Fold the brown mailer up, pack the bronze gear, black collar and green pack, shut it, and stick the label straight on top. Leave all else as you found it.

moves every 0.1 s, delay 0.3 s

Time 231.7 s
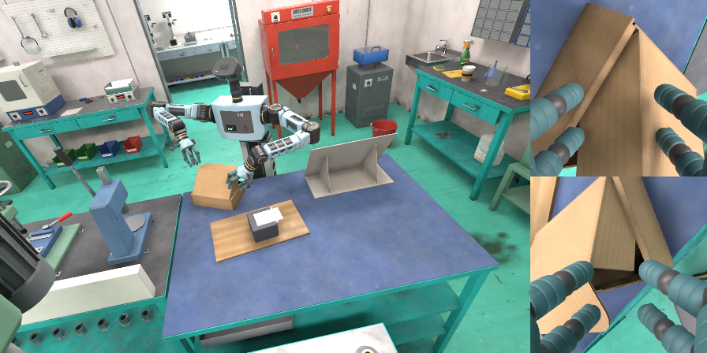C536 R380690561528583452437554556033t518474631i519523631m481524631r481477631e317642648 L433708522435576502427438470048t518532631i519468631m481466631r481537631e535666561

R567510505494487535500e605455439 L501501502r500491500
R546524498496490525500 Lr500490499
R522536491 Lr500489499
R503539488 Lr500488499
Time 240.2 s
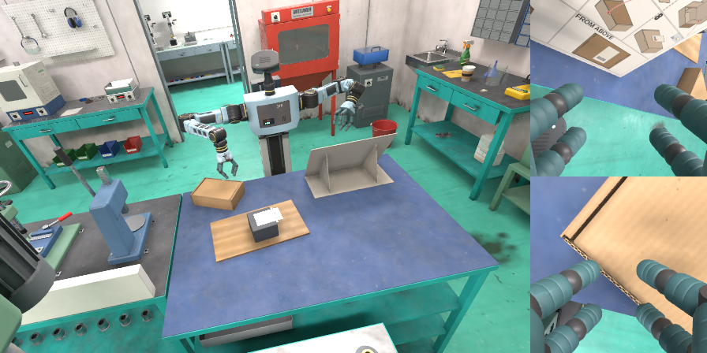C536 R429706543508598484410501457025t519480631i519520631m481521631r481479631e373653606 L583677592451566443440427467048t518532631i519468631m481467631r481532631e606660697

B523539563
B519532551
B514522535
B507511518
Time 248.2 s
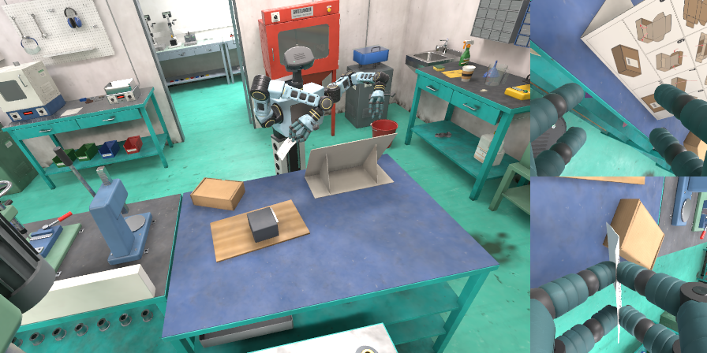C536 R512664546426563477439423483000t519493628i519505628m481506628r481494628e480605568 L633678616470566431454427450048t518532631i519468631m481467631r481532631e621660723

hold
hold
hold
B499498497
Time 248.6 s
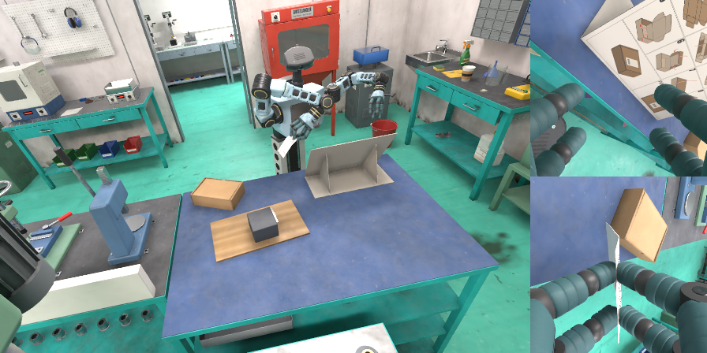C536 R513664551426564478439423483000t519493628i519505628m481506628r481494628e481604570 L633678616470566431454427450048t518532631i519468631m481467631r481532631e621660723

B497492488
B494483475
R495500499 B490474462
B486466450
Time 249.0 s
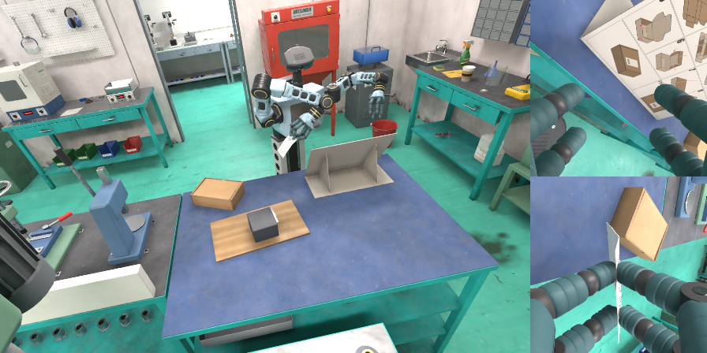C536 R512664551426564479439423483000t519493628i519505628m481506628r481494628e481604570 L633678615470566431454427451048t518532631i519468631m481467631r481532631e620660722

B483459439
B480454430
B478451425
B477448421
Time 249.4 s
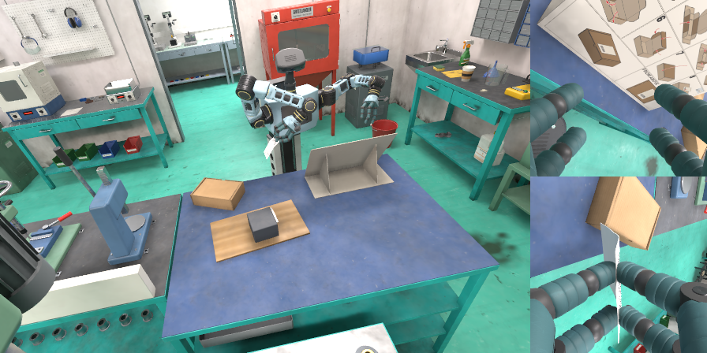C536 R487664551424564488437423490000t519493628i519505628m481506628r481494628e462604573 L615678601462566435448427456048t518532631i519468631m481467631r481532631e617660711

B477447420
B477448421
B478451426
B481455432
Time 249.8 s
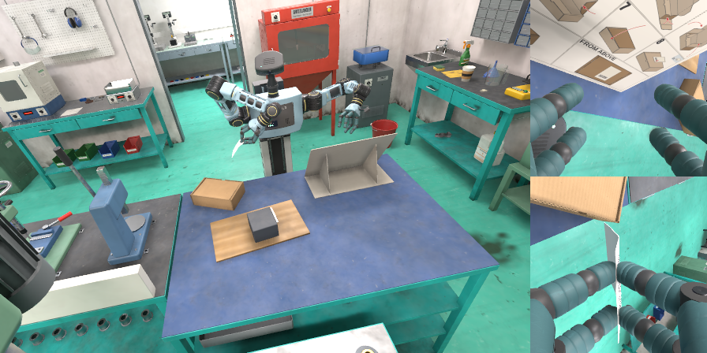C536 R444664560423564505436423504000t519493628i519505628m481506628r481494628e425604586 L579678581449566445440427469048t518532631i519468631m481467631r481532631e605660689

B484461441
B487468451
B490476463
B493484476
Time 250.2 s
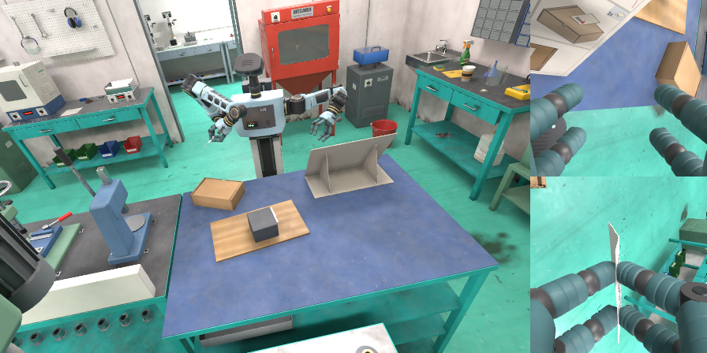C536 R404664577426564520438423517000t519493628i519505628m481506628r481494628e391604607 L541678570439566457434427482048t518532631i519468631m481467631r481532631e588660669

B498492488
B504496487
B513495473
B520491455
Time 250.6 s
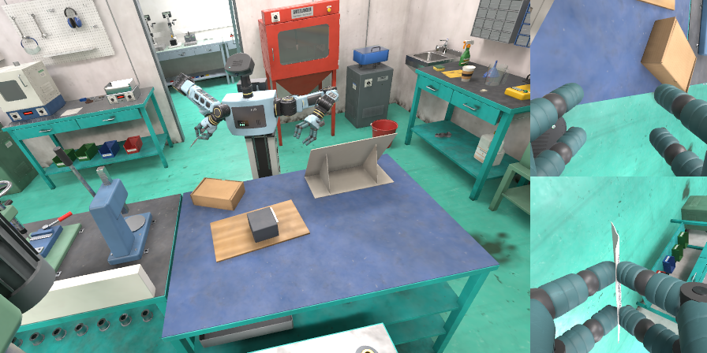C536 R387664588428564528440423523000t519493628i519505628m481506628r481494628e375604621 L523678568435566463433427488048t518532631i519468631m481467631r481532631e578660660

B524488444
B524487443
B521489452
B514493469
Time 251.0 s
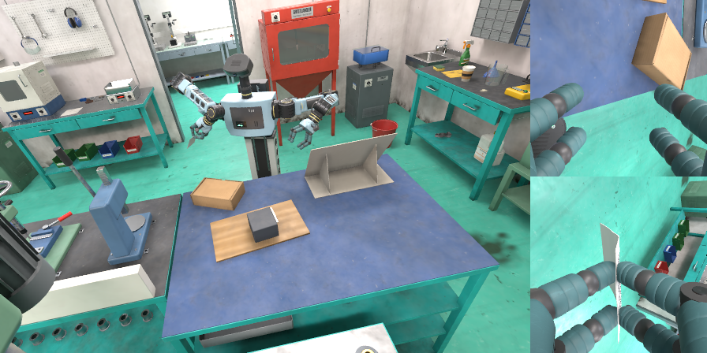C536 R379664590431563534443423528000t519493628i519505628m481506628r481494628e369604624 L512678557431565469433426495048t518532631i519468631m481467631r481532631e575660648

hold
hold
hold
hold
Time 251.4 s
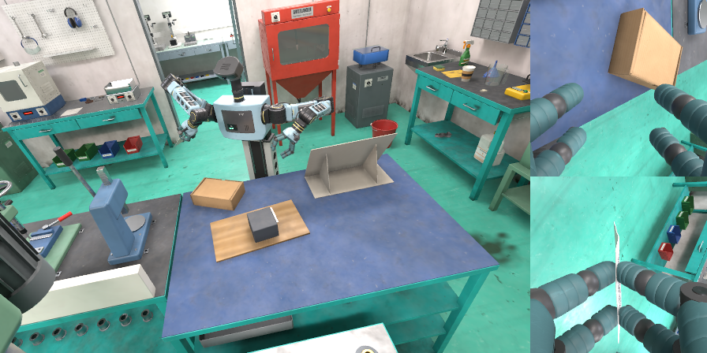C536 R363665592436564542446423535000t519493628i519505628m481506628r481494628e359604629 L491678544428566477432427502048t518532631i519468631m481467631r481532631e566660624

hold
hold
hold
hold
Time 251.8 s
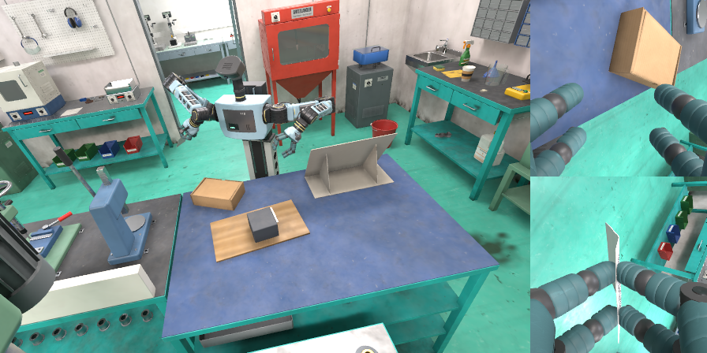C536 R365664593435564542447423535000t519493628i519505628m481506628r481494628e359604629 L493678545428566477432427502048t518532631i519468631m481467631r481532631e565660624

R514509489499485502500
R528520475499469503500t500505498i500490495m500489495r500512494
R539528464498457504500
R543531461498453504500e532504476
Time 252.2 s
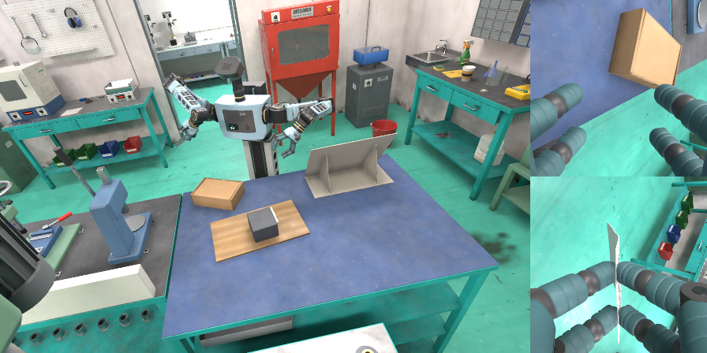C536 R365664592435564542447423535000t519493628i519505628m481506628r481494628e359604629 L493678545428566477432427502048t518532631i519468631m481467631r481532631e565660624

R543531462498451504500e531504480
R542531462498451504500
R542531462498451504500
R541530461498451504500
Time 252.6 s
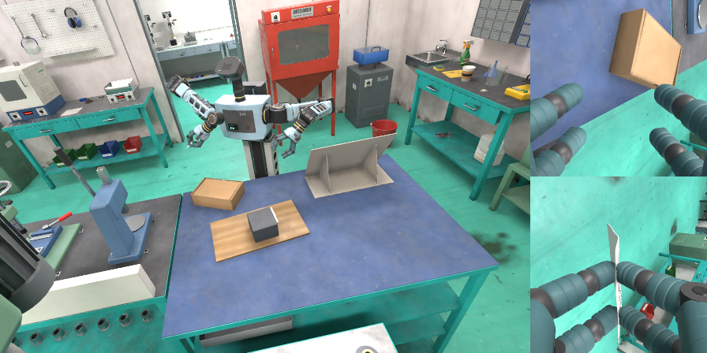C536 R376673579420560507441420509000t519493629i519505628m481506628r481494628e366605621 L493678544428566477432427502048t518532631i519468631m481467631r481532631e565660624

R541531461498451504500
R541530461498450504500
R541531461498450503500
R539529462498451503500e505508491
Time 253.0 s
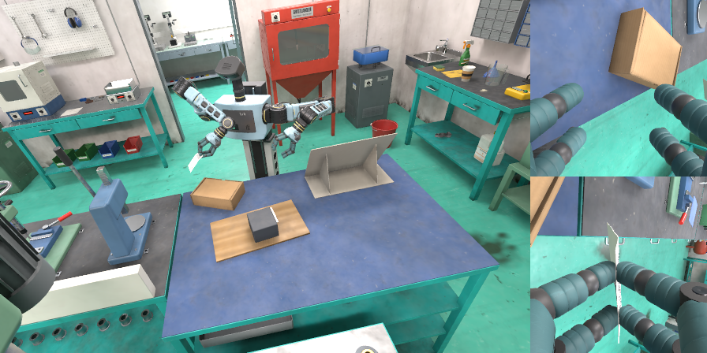C536 R390683564425555463449417479000t519493629i519505628m481506628r481494628e375608614 L493678545428566477432427502048t518532631i519468631m481467631r481532631e565660624

R534526467499458503500
R526520475499467503500
R516512486499479501500
R508505494
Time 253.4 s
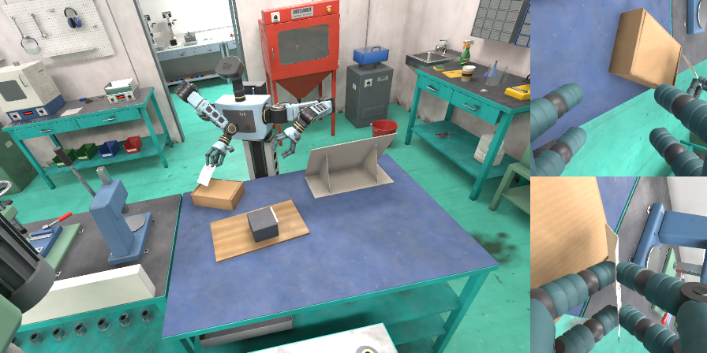C536 R403693549454551428471414458000t519493629i519505628m481506628r481494628e378611610 L493678545428566477432427502048t518532631i519468631m481467631r481532631e565660624

hold
R500499501500498500500
hold
hold
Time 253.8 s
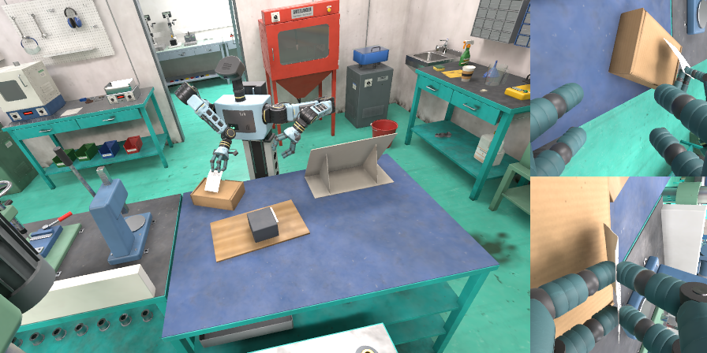C536 R409697544470550418483413453000t519493629i519505628m481506629r481494628e379613608 L493678544428566477432427502048t518532631i519468631m481467631r481532631e565660624

R499500501
L488500498500501497500t500495500i500505500m500510500r500495500
L467501492499503492500
L448503487499505487500t500495500i500505500m500505500
L436503483499506484500t500495500i500505500m500504500r500496500
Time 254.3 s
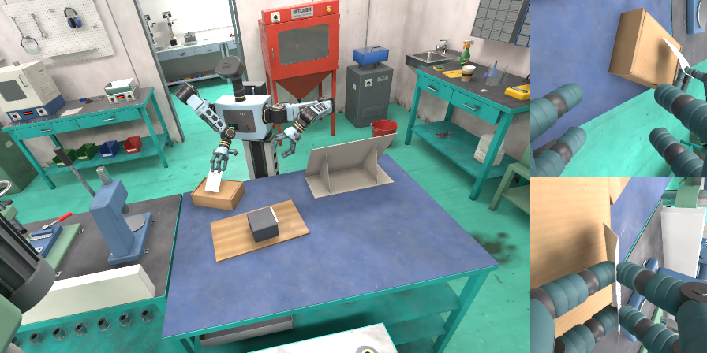C536 R409697544471550418484413453000t519493629i519505628m481506629r481494628e378612608 L493678545428566477432427502048t518532631i519468631m481467631r481532631e565660624

L433503482499506484500t500495500i500505500r500496500
L432503483498506484500i500505500r500496500
L433503484498506484500i500504499m500504499r500496499
Re500500500 L433502484498506484500t500494498i500510497m500511497r500490498e444506407
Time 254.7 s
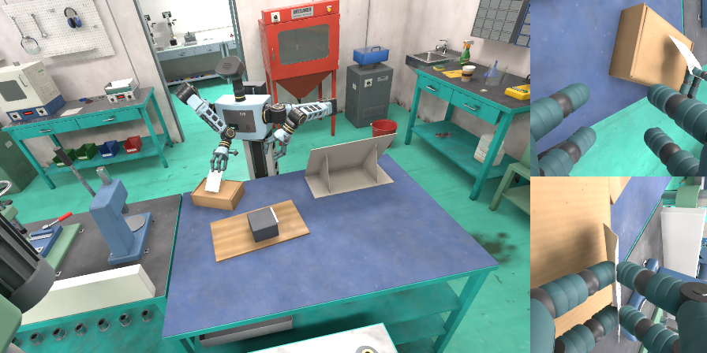C536 R409697544471550418484413453000t519493629i519505628m481506629r481494628e378612608 L480679541436574480424436506038t518527631i519473631m481475631r481527631e565657607

L432502483498506484500t500498500i500503500m500503500r500498500e433500417
L432503483498506483500t500501501i500499501m500498501
L432503483497506483500t500503501r500503501
L432504484497506483500
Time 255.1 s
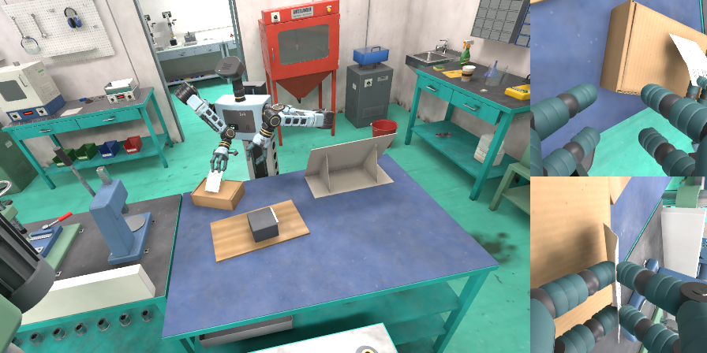C536 R409697544471550418484413453000t519493629i519505628m481506629r481494628e378612608 L458681536449585484414451514027t518522631i519479630m481480630r481522630e552659574

L433505484497506484500
L434509484497506484500
L435514484497506483500
L436520484497506483500
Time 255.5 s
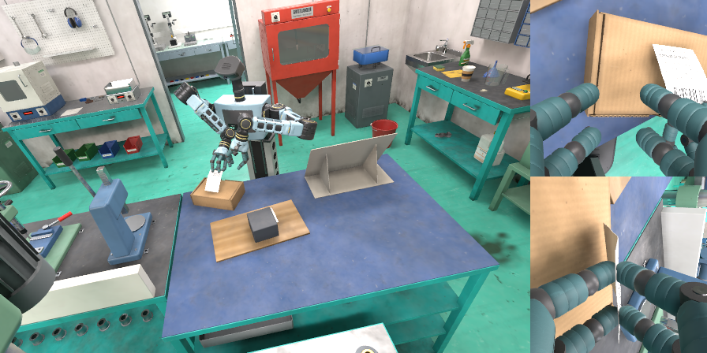C536 R409697544471550418484413453000t519493629i519505628m481506629r481494628e378612608 L436682530466593486407469521028t518523631i519478631m481479631r481522631e525657553

L443522487498505485500
L454520490498504488500
L469514493498503492500
hold
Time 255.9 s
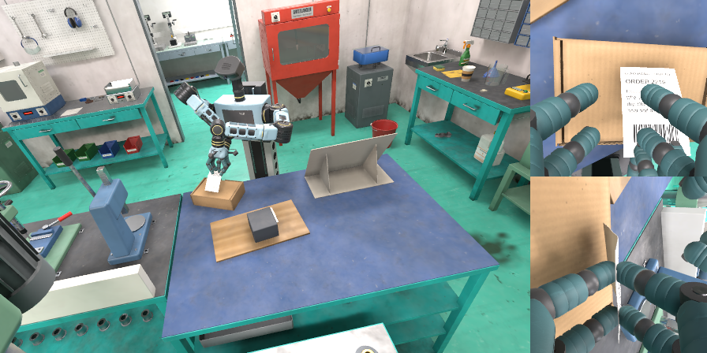C536 R409697544471550418484413453000t519493629i519505628m481506629r481494628e379612608 L414687525483598486405488529029t518523631i519478631m481478631r481522631e496653547

L495502499498501499500
hold
hold
hold
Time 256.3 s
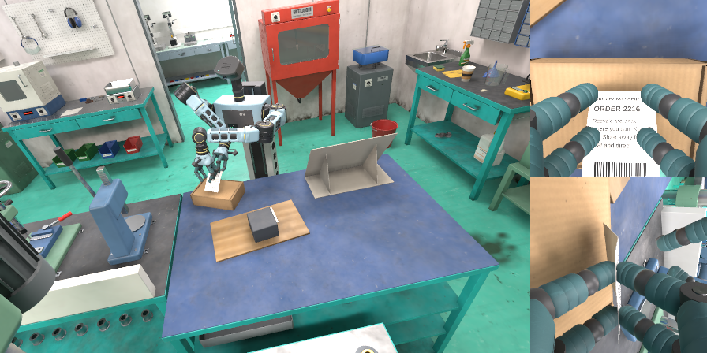C536 R409697544471550418484413453000t519493629i519505628m481506629r481494628e379612608 L401693523494599485406500533029t518523631i519478631m481478631r481522631e478652550

hold
hold
L499500501
hold
hold
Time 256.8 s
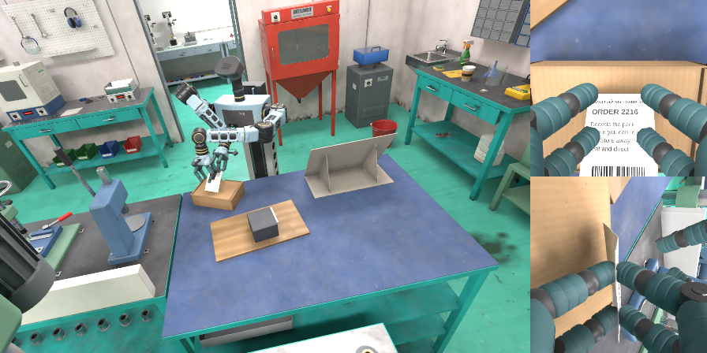C536 R409697544471550418484413453000t519493629i519505628m481506629r481494628e378612608 L401693522494599484406500533029t518523631i519478631m481478631r481522631e478652550

L500499501
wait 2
R502501503 L500499501
R504504504 L500501501
R504510504500499499500 L501507500
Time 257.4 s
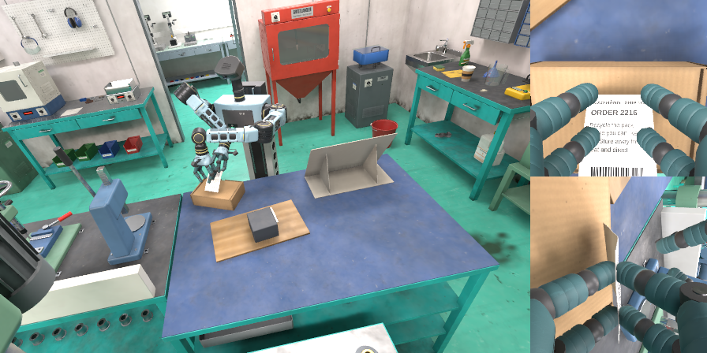C536 R409697544471550418484413453000t519493629i519505628m481506629r481494628e378612608 L401693522494599484406500533029t518523631i519478631m481478631r481522631e477652550

R503516503 L503515499
R501520502 L503524498
R501522501 L502530498
R500522501 L501534498
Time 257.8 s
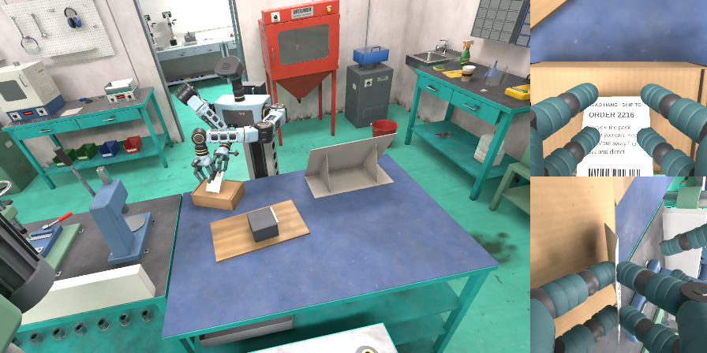C536 R410699544472550418484413453000t519493629i519505628m481506629r481494628e379613607 L401694522494598484406500533029t518523631i519478631m481478631r481522631e477652550

R500521501 L500534499
R500514502 L500530500
L500525501
L500519501
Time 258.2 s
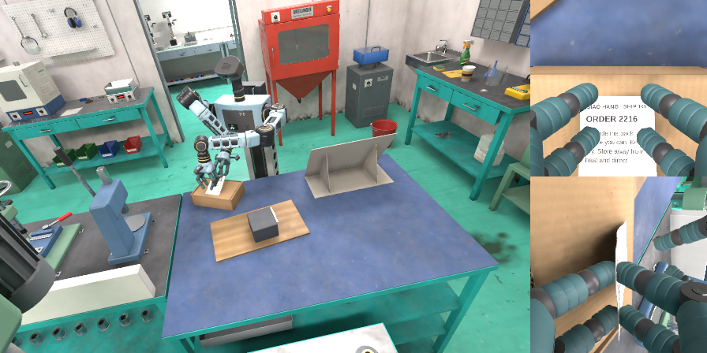C536 R410707544472550418483413453000t519493629i519505628m481506629r481494628e381617603 L401704521494599484406500533029t518523631i519478631m481478631r481522631e478656550

R500500501 L500513502
hold
hold
L500503501500500499500
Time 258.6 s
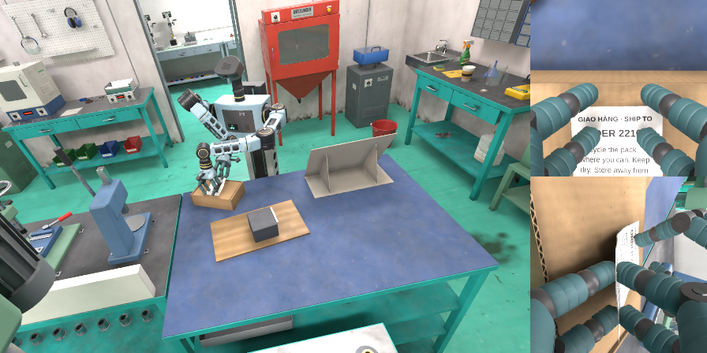C536 R410710545473550418483413453000t519493629i519505628m481506629r481494628e383620601 L401712521494599484406500533029t518523631i519478631m481478631r481522631e479661549

Lm500499500r500501501
hold
hold
Lr500502501
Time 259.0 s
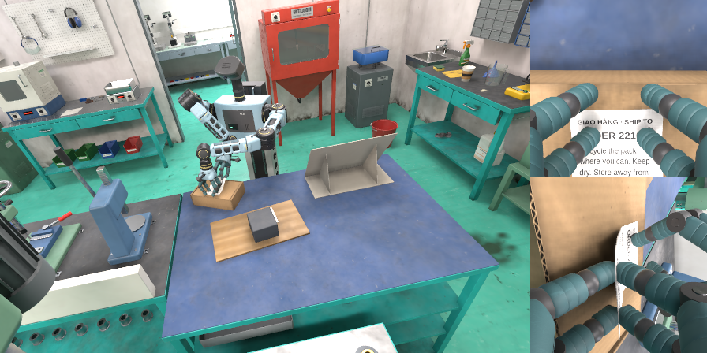C536 R410710545473550418483413453000t519493629i519505628m481506628r481494628e383620601 L401713521495599484406500533029t518523631i519478631m481478631r481522630e478661550

hold
hold
R501500500 L501502501499500500500r500503502
hold
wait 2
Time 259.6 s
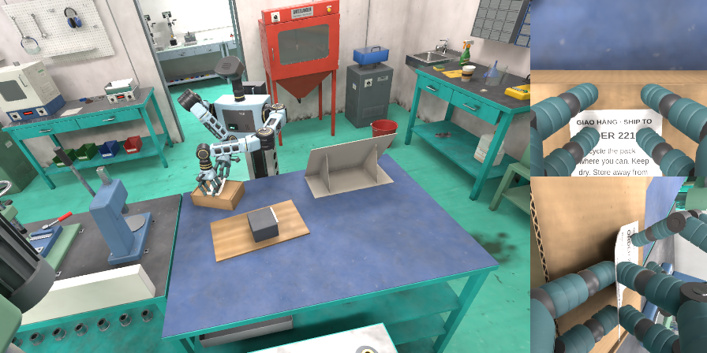C536 R410710545473550418483413453000t519493629i519505628m481506629r481494628e383620601 L401713521495599484406500533029t518523631i519478631m481477631r481521630e478661550

Rt500504498i500493496m500491495r500509495 L501504500r500504501
Rt500501500i500498499m500497499r500503499
Rt500499500i500501500m500501500r500499500 L500506500
R501500502t500497500i500503500m500503500r500497500 L500507500r500504501
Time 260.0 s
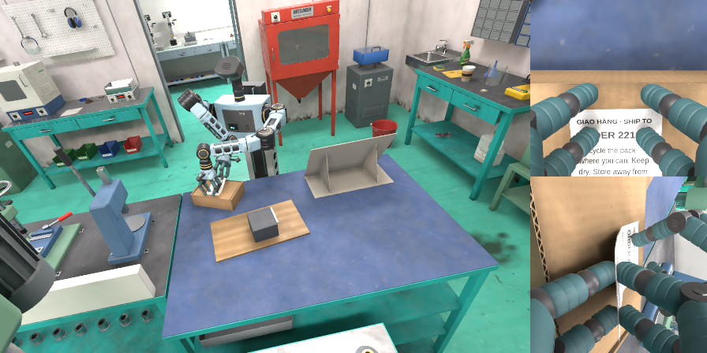C536 R410710545473550418483413453000t519493629i519505628m481506628r481494628e383620601 L401713521494598484406500533029t518523631i519478631m481477631r481521631e479661550

R501500503t500495500i500504500m500505500r500496500
R502500505 Lm500500501r500505502
R503500508r500498500
R504500512r500499499
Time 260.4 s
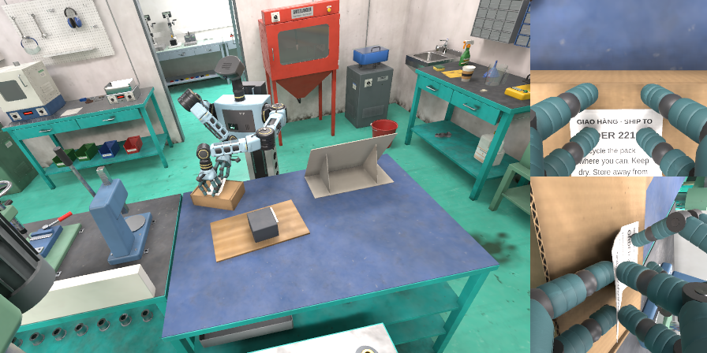C536 R410710545473550418483413453000t519491629i519507628m481507629r481492629e383620601 L401713521494599484406500533029t518523631i519478631m481477630r481522631e478661550

R506500517500500500500
R507500522r500502498
R508499526 Lr500505502
R505499527501502499500t500502499r500503498e497503499
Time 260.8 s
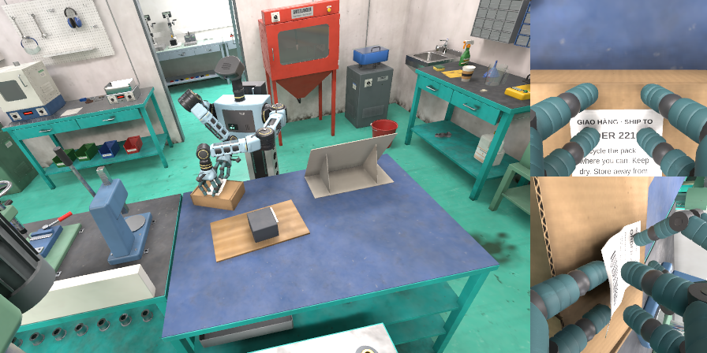C536 R411710546472550418484413453008t519486630i519509628m481511629r481486630e383620601 L401713521495599485406500533029t518523631i519478631m481478631r481522631e478661550

R493496534507510496500r500504498e478503500 L500504499m500498501r500505502
R477492541514519492500r500503498e461498506 L500503499
R460489542519526490500t500498501i500504501m500503501r500498501e446492514 L500502500m500497501
R452487539520529489500t500496502i500506502m500504502r500495502
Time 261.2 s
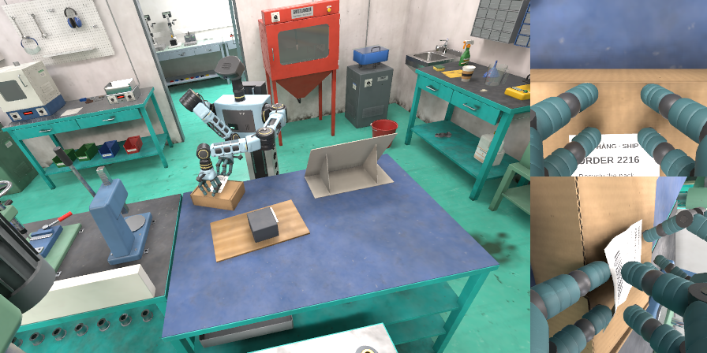C536 R413710554472550418483413453006t519487629i519510628m481511629r481488629e385620601 L401713521494599484406500533029t518523631i519478631m481479631r481522631e478661550

R455488532518526490500t500496502i500506502m500505502r500494503
R465490524515521492500i500505502 L500502500
R479494515t500498501m500503501 L500496499r500505502
R490497507505507498500 L500491499
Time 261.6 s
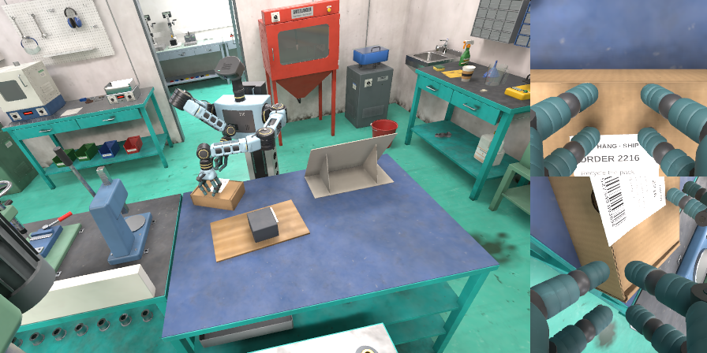C536 R401707568459568439459427446012t518485630i519513630m481514630r481487629e370618605 L401713521494599484406500533029t518523631i519478631m481478631r481523631e479662550

Rr500499500 L503489508
L506490519m500501499r500499499
L509496526r500496498
L508501525
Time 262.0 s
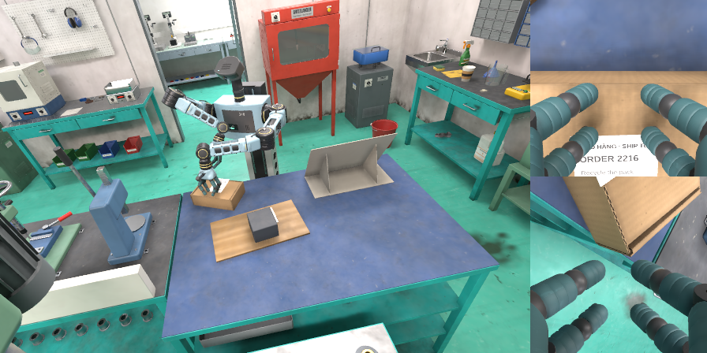C536 R394705573456576453447436445017t518483631i519517631m481517631r481484631e358617611 L401712521495599484406500533029t518523631i519478631m481476632r481526633e478661550

L506508517
R500500501 L503512509
L501511503
L500507501
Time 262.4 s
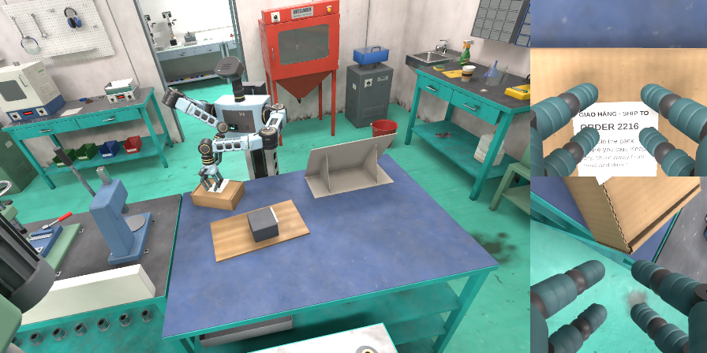C536 R394705573456577453446436446018t518483631i519517631m481517631r481483631e358617611 L404711528494598483406500533029t518523631i519478631m481478631r481523631e482660549

hold
L501503501
hold
L501502501m500500501r500500501
